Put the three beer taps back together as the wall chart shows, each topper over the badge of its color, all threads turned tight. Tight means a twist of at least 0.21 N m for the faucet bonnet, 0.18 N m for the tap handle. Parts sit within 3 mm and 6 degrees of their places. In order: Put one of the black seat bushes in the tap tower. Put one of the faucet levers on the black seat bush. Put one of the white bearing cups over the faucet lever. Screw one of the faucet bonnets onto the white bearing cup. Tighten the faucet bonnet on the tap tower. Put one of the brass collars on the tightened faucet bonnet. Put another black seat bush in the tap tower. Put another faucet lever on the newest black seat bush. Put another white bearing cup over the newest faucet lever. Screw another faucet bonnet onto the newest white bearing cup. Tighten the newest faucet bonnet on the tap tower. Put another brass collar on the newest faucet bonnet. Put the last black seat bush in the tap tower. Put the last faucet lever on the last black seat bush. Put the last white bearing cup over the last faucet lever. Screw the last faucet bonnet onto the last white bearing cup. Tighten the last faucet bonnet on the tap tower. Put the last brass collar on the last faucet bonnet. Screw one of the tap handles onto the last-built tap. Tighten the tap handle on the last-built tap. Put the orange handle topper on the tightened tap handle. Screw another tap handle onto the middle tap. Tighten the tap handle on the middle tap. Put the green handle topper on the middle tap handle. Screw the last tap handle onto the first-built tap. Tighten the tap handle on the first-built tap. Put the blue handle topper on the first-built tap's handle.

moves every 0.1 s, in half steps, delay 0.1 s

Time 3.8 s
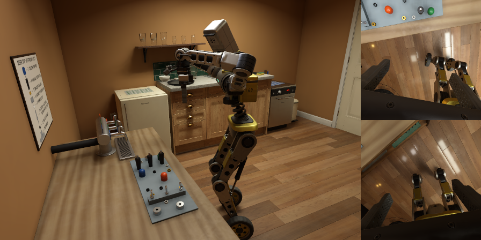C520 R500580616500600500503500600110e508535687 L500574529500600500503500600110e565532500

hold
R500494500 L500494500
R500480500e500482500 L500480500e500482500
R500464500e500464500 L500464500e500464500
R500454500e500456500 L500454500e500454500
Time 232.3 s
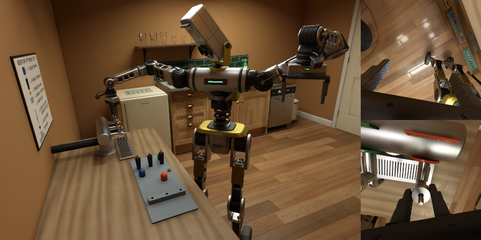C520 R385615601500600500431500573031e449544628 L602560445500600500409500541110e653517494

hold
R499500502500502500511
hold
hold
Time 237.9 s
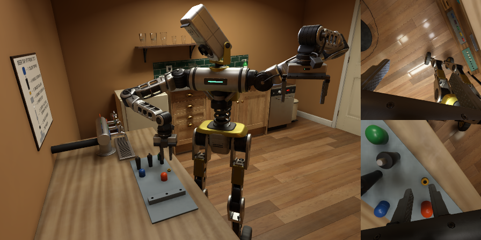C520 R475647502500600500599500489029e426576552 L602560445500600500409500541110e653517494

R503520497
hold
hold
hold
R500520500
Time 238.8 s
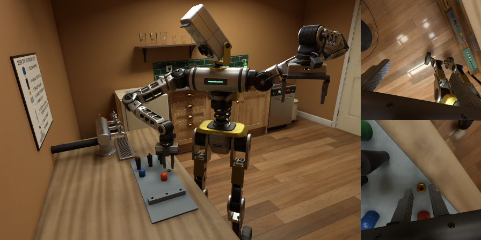C520 R476657502500600500599500489029e428581551 L602560445500600500409500541110e653517494

R500508500
hold
hold
R500498500500500500470
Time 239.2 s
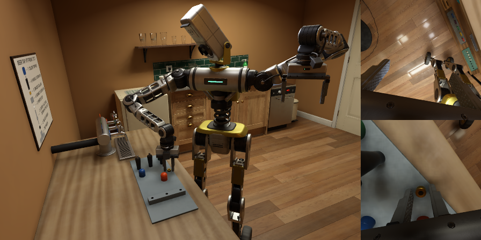C520 R476660502500600500599500489029e428582551 L602560445500600500409500541110e653517494

hold
hold
R499500502
hold
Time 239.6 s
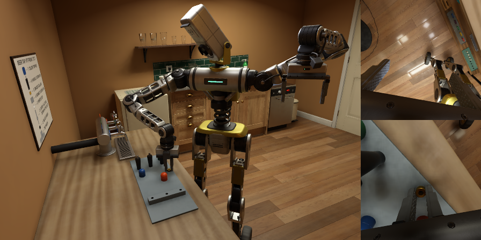C520 R476659502500600500599500489018e428581551 L602560445500600500409500541110e653517494

hold
hold
R500486500500488500500
R497466503500478500500
R487438512500474500500
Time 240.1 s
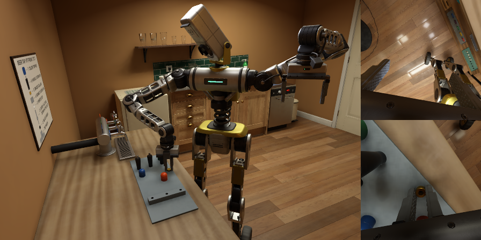C520 R476658502500600500600500492018e428581551 L602560445500600500409500541110e653517494

R478414524500474500500
R463404542500474500500
R449406558502474501500
R438412569502474501500
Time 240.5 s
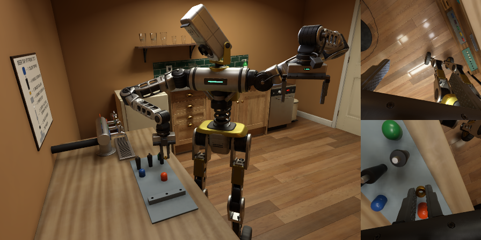C520 R469638509500600499599500515018e422568565 L602560445500600500409500541110e653517494

R432420575502474501500
R428430578500474500500
R425436581501474498500
R422442584503474499500
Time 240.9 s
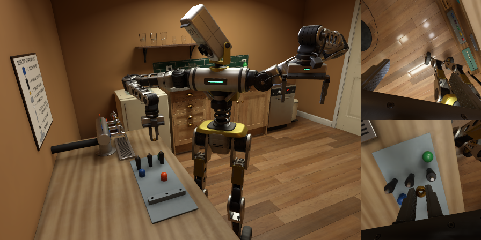C520 R456623523500600499595501532018e422558587 L602560445500600500409500541110e653517494

R421448586502474501500e559470622
R420452588499474502500e571480612
R420456590500472500500e573488596
R417460591502472501500e568492575
